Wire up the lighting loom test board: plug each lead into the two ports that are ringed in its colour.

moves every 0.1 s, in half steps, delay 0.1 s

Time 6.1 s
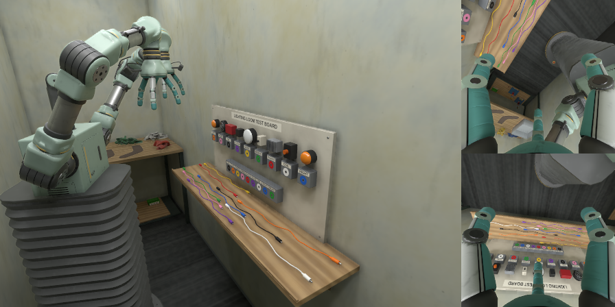C519 R435534480500600500488500599142t500418647i571541647m429541647e407500420 L427532551500600500512500401142t500582647i571459647m429459647e372504583

R497498498 L497498498
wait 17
Rt500501500i499500500m501500500 L498496496500498500500t500499500i499501500m501500500
R498498496500498500500t500509500i492496500m508496500 L498496496500482500500t500491500i492505500m508505500
R498498496500496500500t500512500i490494500m510494500 L498498496500462500500t500488500i490506500m510506500
R498498496500494500500t500511500i491494500m509494500 L497498498500434500500t500489500i490506500m510506500
R497498498500492500500t500508499i491495499m509495499 L497498498500412500500t500492500i491505500m509505500
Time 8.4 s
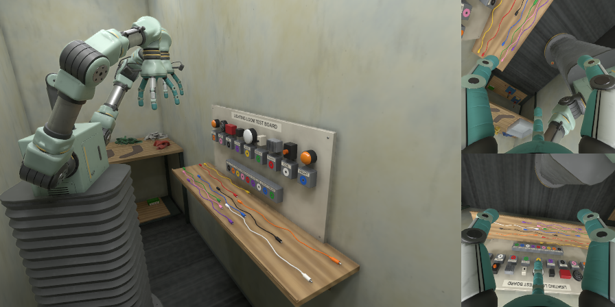C519 R435534480500600500486500599128t500428647i562536647m438536647e407500420 L427532551500600500526500403128t500572647i563464647m437464647e372504583

R497498498500490500500t500506500i491495500m509495500 L497498498500398500500t500494500i490505500m510506500
R497498498501488498500t500505500i491495500m509495500 L497498498500394500500t500495500i490505500m510506500
R497498498501488498500t500506500i490494500m510494500 L497498498500394500500t500495500i490505500m510505500
R497498498500490500500t500507500i490494500m510494500 L498498496502394501500t500493500i490506500m510506500
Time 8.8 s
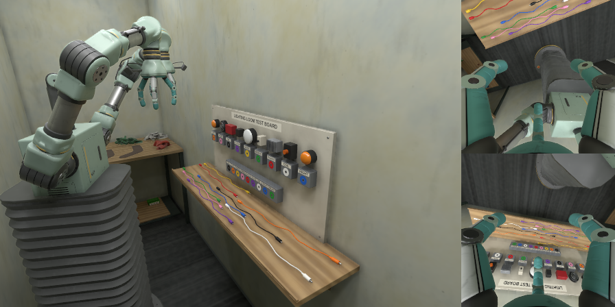C519 R435534480500600500480500598107t500436647i552530647m448530647e407500420 L427532551500600500577500436106t500564647i552470647m448470647e373505584

R497498498500490500500t500508500i490494500m510494500 L498498496502394501500t500492500i490506500m510506500
R498498496500490500500t500508500i490494499m510494499 L498498496500394500500t500492500i490506499m510506499
R498498496500488500500t500508500i490494495m510494495 L497498498500394500500t500492500i490506495m510506495
R498498496500490500500t500508500i490494491m510494491 L498498499500394500500t500492500i490506491m510506491
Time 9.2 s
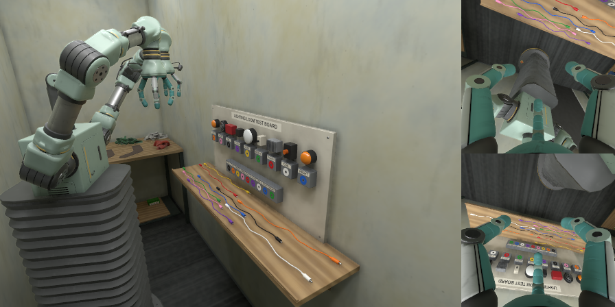C519 R435534480500600500474500597083t500445647i540523646m460523646e407500420 L427532551500600500600500496083t500555647i540477646m460477646e375506585

R497498498500490500500t500508500i488493487m512493487 L497496498500392500500t500491500i489507487m511507487e507502497
R497498498500490500500t500511495i490494490m510494490 L498496496500392500500t500489496i490506490m510506490
R497498498500488500500t500512492i490494494m510494494 L498496496500394500500t500488492i491506494m509505494e502498497
R497498498500490500500t500512489i491495498m509495498 L498498496500398500500t500488489i491505498m509505498
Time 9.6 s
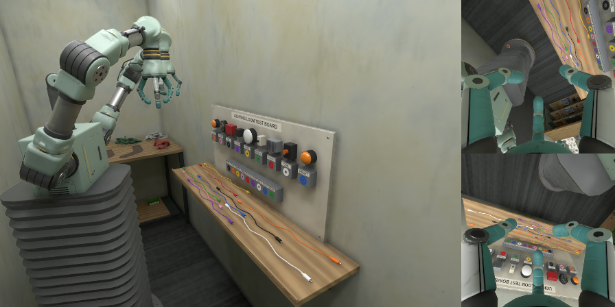C519 R435534480500600500468500595054t500457644i527515634m473515634e407500420 L427532551500600500582500558054t500543645i527485634m473485634e375507585

R498498496500492500500t500513490i495497500m505497500 L497498498500412500500t500488489i495503499m505503499e499494494
R498500496500494500500t500510493i495497500m505497500 L497498498500432500500t500490493i495502500m505502500
Rt500508497i496498500m504498500 L497498498500460500500t500492496i496502500m505502500
R497498498501498498500t500505499 Lt500494499i496502500m504502500
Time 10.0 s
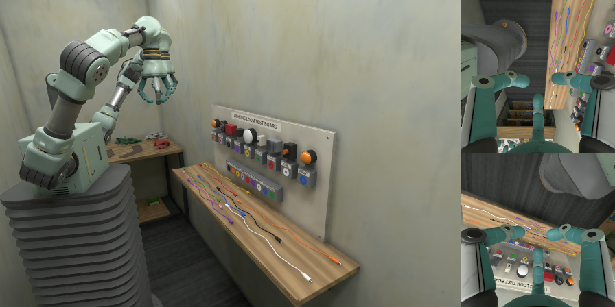C519 R435534480500600499463500593033t500471633i520511633m480511633e407500420 L427532551500600500543500590034t500529633i520488633m480489633e374506585

Rt500505500 Lt500495500
Rt500505500 Lt500495500
Rt500503499i498499499m502499499 L498496496500500500500t500497499i499501499m502501499
Rt500506497i492495495m508495495 Lt500493497i492505495m508505495
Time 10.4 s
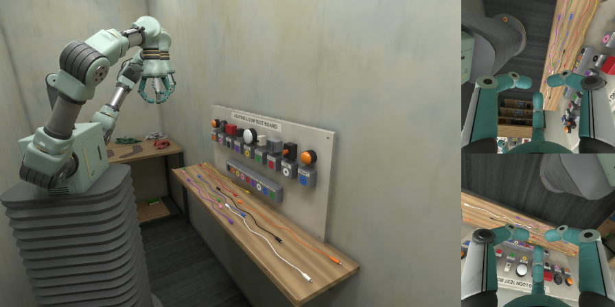C519 R435534480500600500462500593025t500477633i517510633m483510633e407500420 L427532551500600500539500592025t500523633i517490632m483490633e375506585

Rt500501499i498499499m502499499 Lt500499499i498501499m502501499
Rt500506498i493496496m507496496 L497498498t500494498i492504496m507504496
Rt500500502i504502503m496502503 Lt500500502i504498503m496498503
R496496495
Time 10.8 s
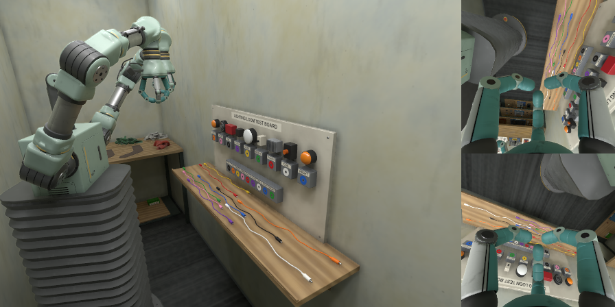C519 R435534480500600500462500593014t500482631i512507630m488507630e407500420 L427532551500600500539500592013t500518631i511493630m489493630e375506585

R495496494i505503503m495503503
hold
hold
R497498498
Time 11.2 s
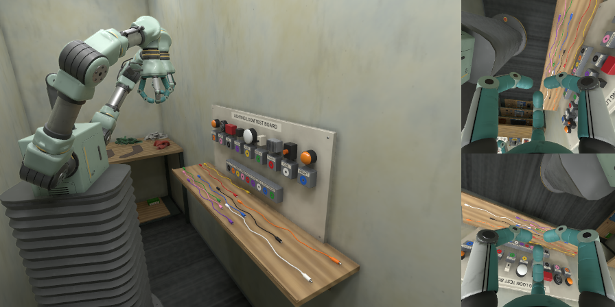C519 R435533479500600500462500593022t500481633i516509633m484509633e407500419 L427532551500600500539500592021t500519633i516491633m484491633e375506585

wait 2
B502500503
B508501514
B517503531
B527506549
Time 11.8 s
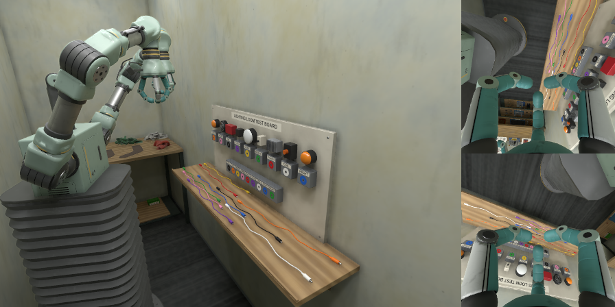C519 R435533481501600500460500592022t500481633i516509633m484509633e412500423 L426531553501600500537500593021t500519633i516491633m484491633e374506587

B534508561
R506502508499500502500 B539509569
B540509572
R492496500 B538509570
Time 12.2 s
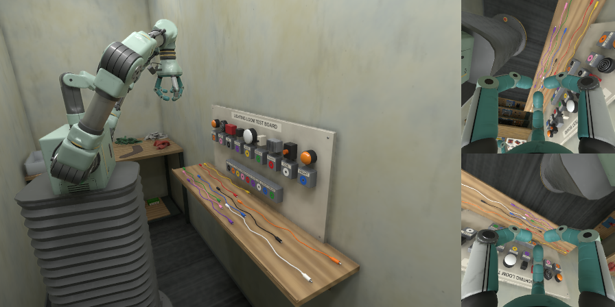C519 R449534504500600500445500583022t500481633i516509633m484509633e436500444 L427532573500600500520500598021t500519633i516491633m484491633e367506597

B533508562
B527506549
B518504533
B508502516
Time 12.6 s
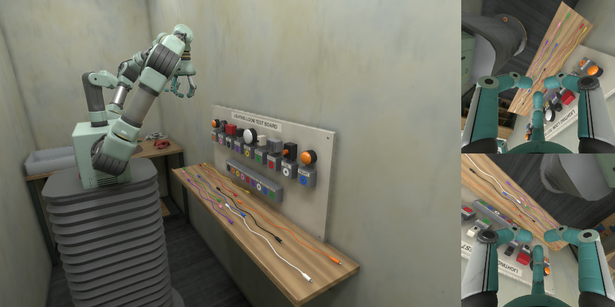C519 R454533528500600499432500573022t500481633i516509633m484509633e451499462 L421532592500600500504500600021t500519633i516491633m484491633e360506604

hold
hold
hold
hold
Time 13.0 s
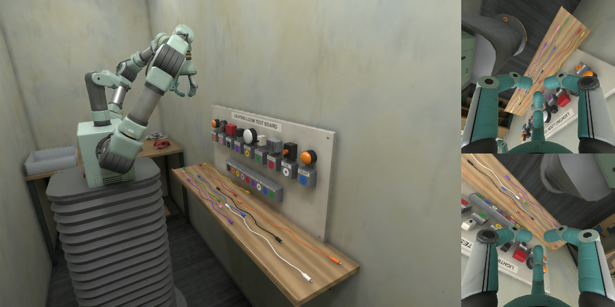C519 R454533528500600500431500572022t500481633i516509633m484509633e451499463 L420531592501600500502500600021t500519633i516491633m484491633e359506604

hold
hold
hold
hold
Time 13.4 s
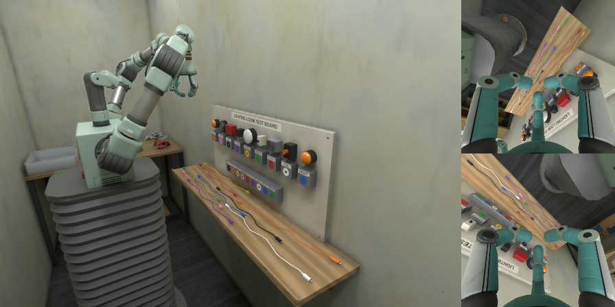C519 R455534529500600500431500572022t500481633i516509633m484509633e451500463 L421532593500600500502500600021t500519633i516491633m484491633e360506604

hold
hold
hold
hold
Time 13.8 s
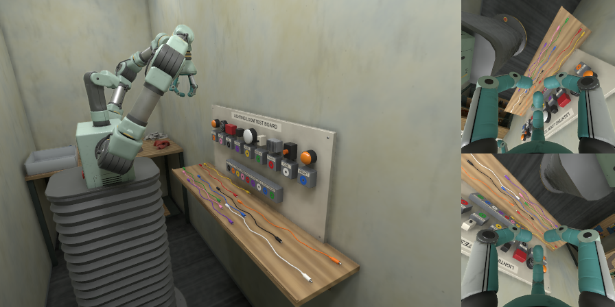C519 R454533529500600500431500572022t500481633i516509633m484509633e451500463 L420531592500600500502500600021t500519633i516491633m484491633e360506604

R499504498 L501504497
R498514497e502518503 L498514497e504518500
R497530495e500534504 L498528497e504532500
R500544496e500550504 L498544497e503548498
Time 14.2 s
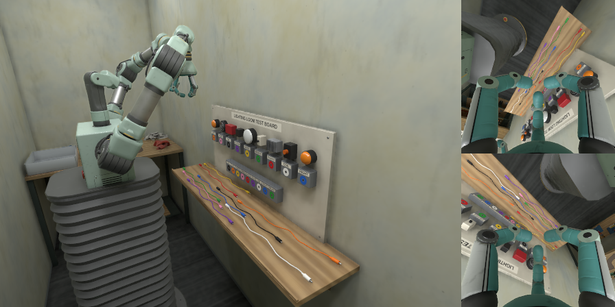C519 R455535529500600500431500572022t500481633i516509633m484509633e452502463 L421533593500600500502500600021t500519633i516491633m484491633e360509605

R500554496e504556502 L498554497e505556504
R498558497e508558502 L500558496e504558507
R498556497e506556501 L500554496e505556504
R498552497e504554502 L500552496e506554501
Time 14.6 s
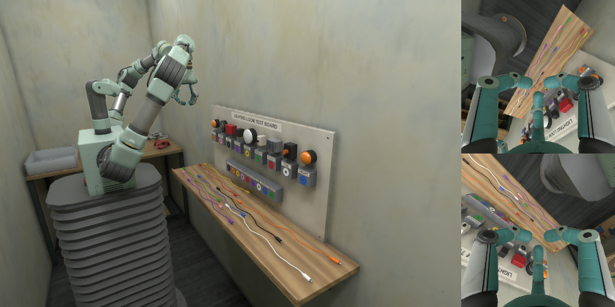C519 R455545529500600500431500572022t500481633i516509633m484509633e453512463 L421543593500600500502500600021t500519633i516491633m484491633e360519606

R498550497e502552503 L498550497e504552500
R497548495e502552503 L498548497e506552501
R498544497e500550504 L498544497e505548497
R500544496e500550504 L498544497e505548497
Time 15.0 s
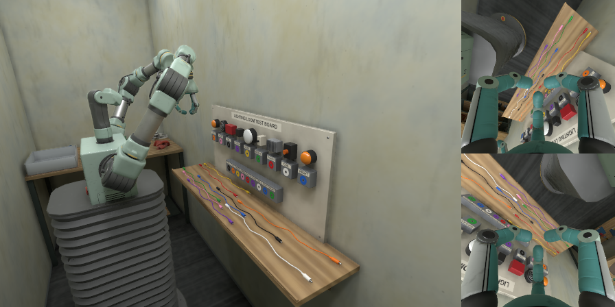C519 R455555529500600500431500572022t500481633i516509633m484509633e453521463 L421553593500600500502500600021t500519633i516491633m484491633e360528606

R501548497e500552504 L500546496e504550500
R498548497e500552504 L500546496e504550500
R498548497e500552504 L500546496e504550500
R498546497e500550504 L498546497e504550500
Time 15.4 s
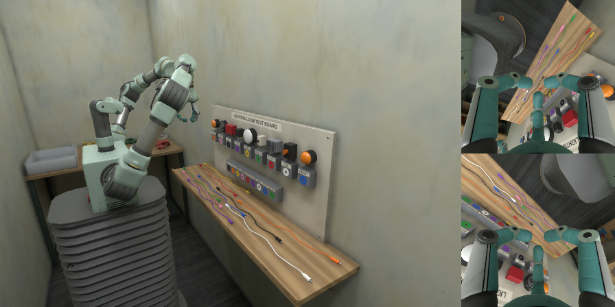C519 R455563529500600500431500572022t500481633i516509633m484509633e453530463 L421561593500600500502500600021t500519633i516491633m484491633e360537606

R498548497e502550503 L498548497e504550500
R498544497e499550503 L498544497e503548498
R498536497e493546507 L499534498e505542490
R500520496e493532507 L498520497e505528490
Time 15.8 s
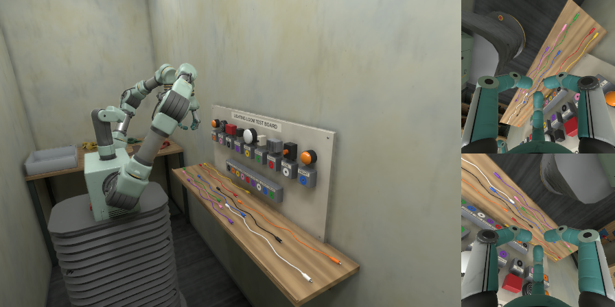C519 R455572529500600500431500572022t500481633i516509633m484509633e452538463 L420570593500600500502500600021t500519633i516491633m484491633e360545605

hold
hold
L500498496
hold
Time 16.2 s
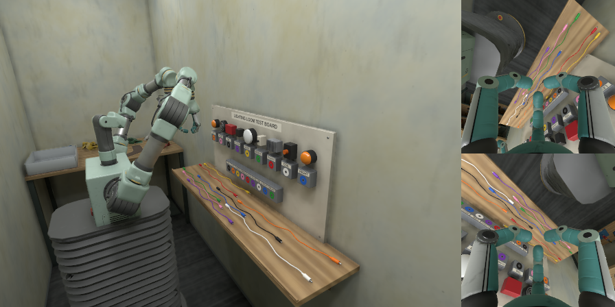C519 R455573529500600500431500572022t500481633i516509633m484509633e451540463 L420572593500600500502500600021t500519633i516491633m484491633e360547604

hold
hold
E491504
E468514
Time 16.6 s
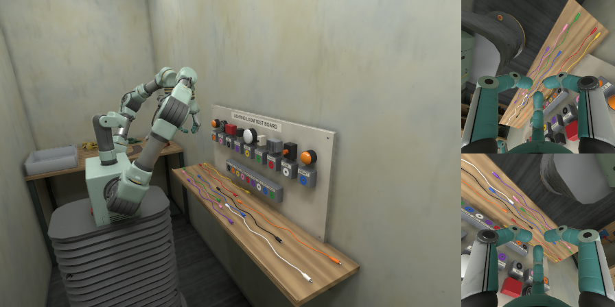C519 R455574529500600500431500572022t500481633i516509633m484509633e451540463 L421572593500600500502500600021t500519633i516491633m484491633e360547604

E436528
E410539
E401543
E416537
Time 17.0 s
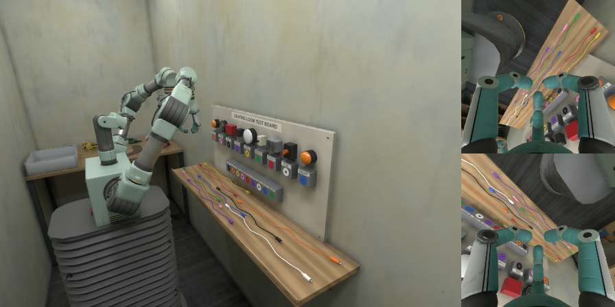C519 R455574529500600500431500572022t500481633i516509633m484509633e451540463 L420572593500600500502500600021t500519633i516491633m484491633e360547604

E446524
hold
hold
hold
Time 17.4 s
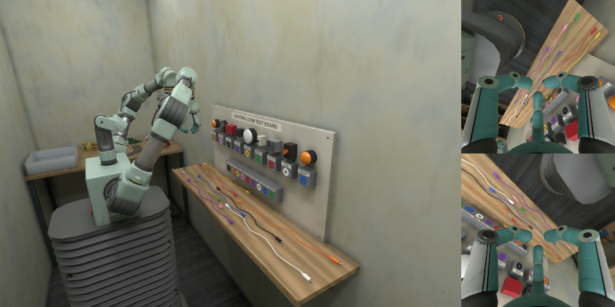C519 R455574529500600500431500572022t500481633i516509633m484509633e451540463 L421572593500600500502500600021t500519633i516491633m484491633e360547604

hold
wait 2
R504508502498500499500 L497500505503500499500
R509518505497500496500 L493506517507500499500
R518540512492500493500 L487512536513500501500
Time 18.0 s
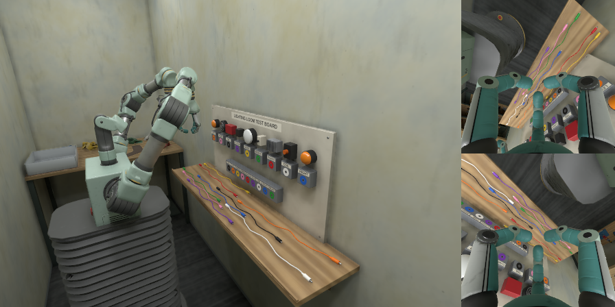C519 R455574529500600500431500572022t500481633i516509633m484509633e451540463 L420572593500600500502500600021t500519633i516491633m484491633e360547604

R527556517490500490500 L482518554518500501500
R538578526487502486500 L475522573525500500500
R544592531485500485500 L470526587529500498500
R550600534484500484500 L468524594532500500500
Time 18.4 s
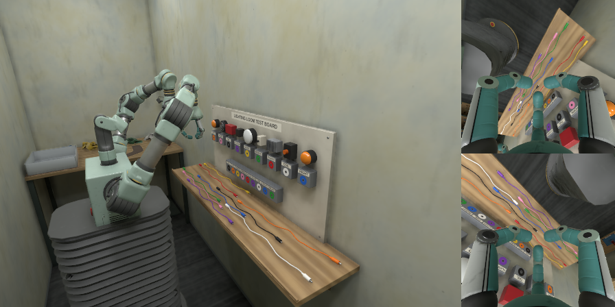C519 R461585533507600493431510572022t500481633i516509633m484510633e456545470 L417576604500599512502488599021t500519633i516491633m484491633e353548607

R550600534482500483500 L468522599532500500500
R551600533483502481500 L468518599534498501500
R550600530483502481500 L469518597532498500500
R549600532485500482500 L468522594532500500500
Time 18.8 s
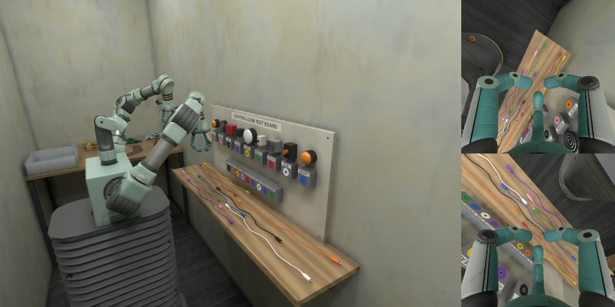C519 R470604539517597482433525570022t500481633i516509633m484509633e459552481 L412580623501595531501469595021t500519633i516491633m484491633e346552611

R549598532485500482500 L469530593532500500500
R550600534485500482500 L471540589532500500500
R549600532482502483500 L473548581530500500500
R551600533482500483500 L477550570525500500500
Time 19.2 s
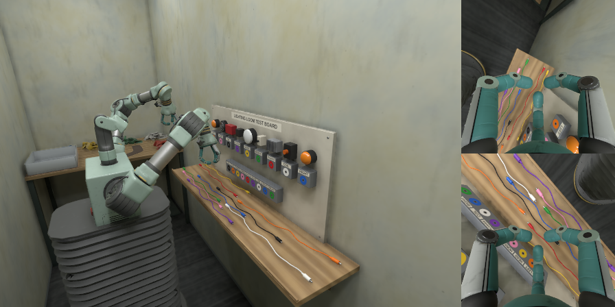C519 R479622545527592472437539567022t500481633i516509633m484510633e462561493 L407586640501587549501451587021t500519633i516491633m484491633e339558616

R551600533482500483500 L481546556518500501500
R551600533485500482500 L486536538512498500500
R549600532486500483500 L490524522507500499500e496532520
R545590527489500487500 L495510509e501522514
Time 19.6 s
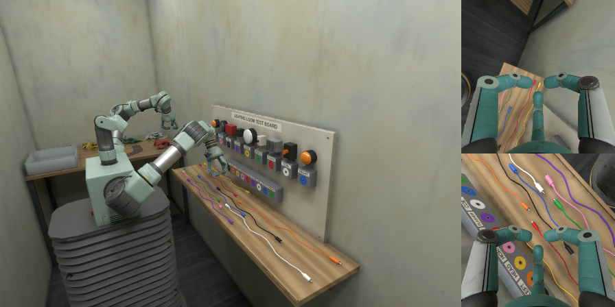C519 R489640551535585461442552562022t500481633i516509633m484510633e461575507 L403594651501582558501442582021t500519633i516491633m484491633e335565620

R539576524491500491500e501588551
R528552515e504568534
R516534509e505548521
R508516502e499526513
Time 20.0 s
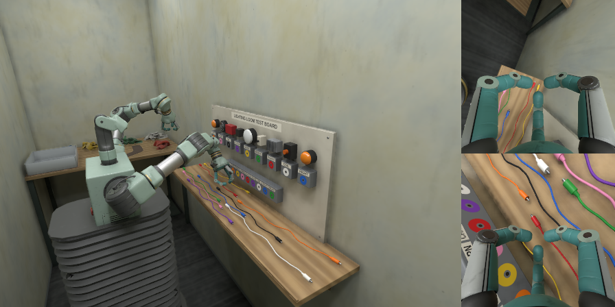C519 R496653555539581457445558560022t500481633i516509633m484510633e461587513 L403595652501581559501441581021t500519633i516491633m484491633e335566621

R502506501e502522508
hold
R499500497
R500498496499500497500
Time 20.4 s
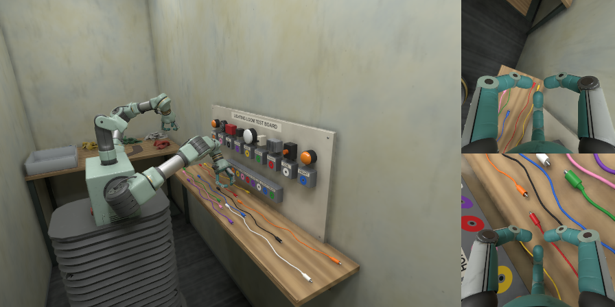C519 R496655556539581457445558560022t500481633i516509633m484510633e462589514 L403595652501581559501441581021t500519633i516491633m484491633e335566621

hold
hold
hold
hold
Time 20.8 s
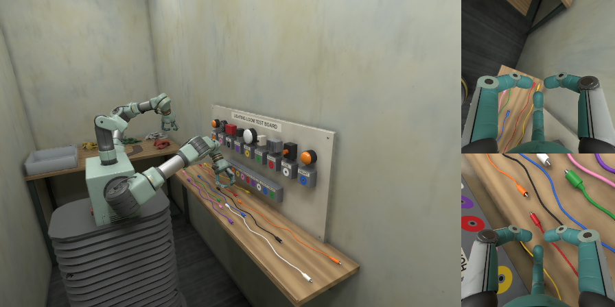C519 R497655556540581457445559559022t500481633i516509633m484510633e462589514 L403595652501581559501441581021t500519633i516491633m484491633e335566621

hold
L498494495
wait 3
R504504493
R509510487
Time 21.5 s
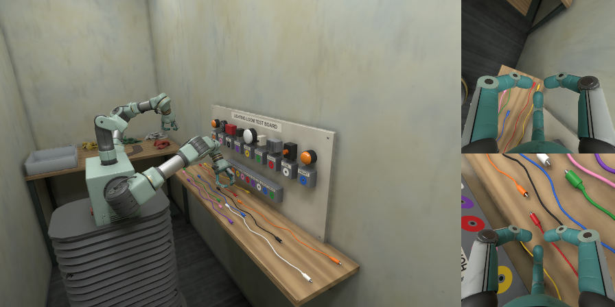C519 R497655556540581457445559559022t500481633i516509633m484510633e462589514 L403595651501581559501441581021t500519633i516491633m484491633e335566621

R518522476502502501500
R524528470502504501500
R524532470
R518532476500502500500
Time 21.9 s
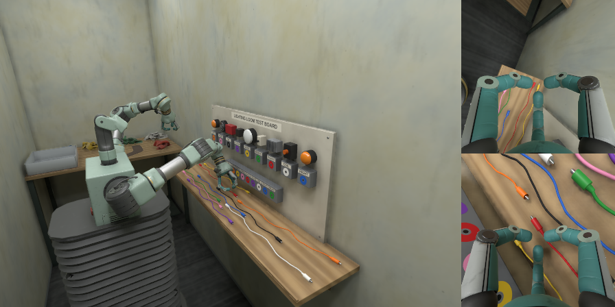C519 R500660552539581456446559561022t500481633i516509633m484510633e466591511 L403595651501581559501441581021t500519633i516491633m484491633e335566621

R511528483
R506524489
R501516494
R501512494
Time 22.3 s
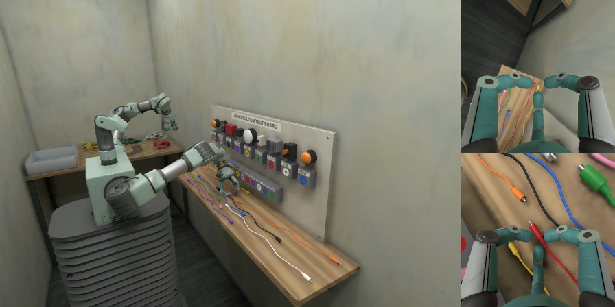C519 R502664550539581456446559561022t500481633i516509632m484510633e468594510 L403595652501581559501441581021t500519633i516491633m484491633e335566621

hold
hold
hold
R504508493t500506500i496500501m504498500
R505508491
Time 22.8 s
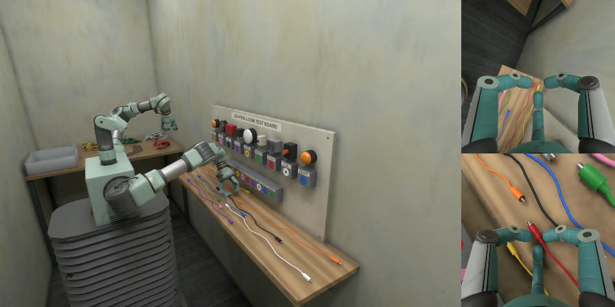C519 R502665550539581457446558561020t500482633i516508632m484509632e468594509 L403595651501581559501441581021t500519633i516491633m484491633e335566621

Rm504498500
R506508489t500505499i495499500m505498500
Rt500499500
Ri496499500m504498500
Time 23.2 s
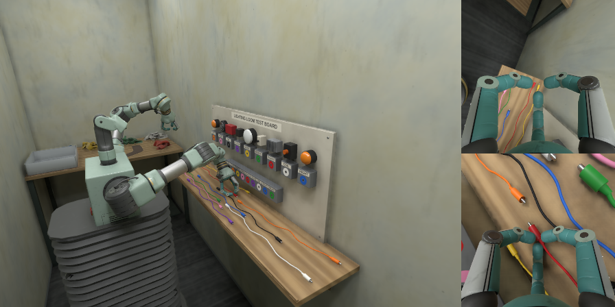C519 R502665550538581456446558561010t500487632i513506632m489506633e468594509 L403595651501581559501441581021t500519633i516491633m484491633e335566621

Ri500501501m504498500
Rt500501499i498501499m502499498
Rt500504498i495499497m504498496
hold
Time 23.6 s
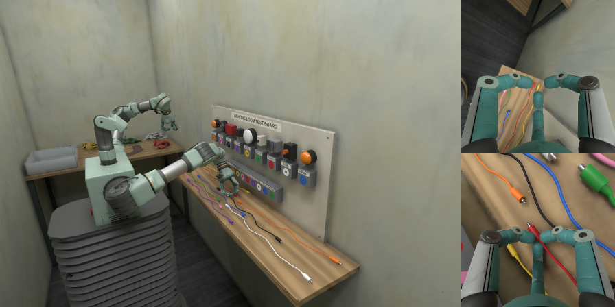C519 R502665550538581456446558561009t500486631i512505631m491504632e468594509 L403595651501581559501441581021t500519633i516491633m484491633e335566621

R503504495m504499497
R503498495
R503482495i496500499
R503464495i495500499m504498497
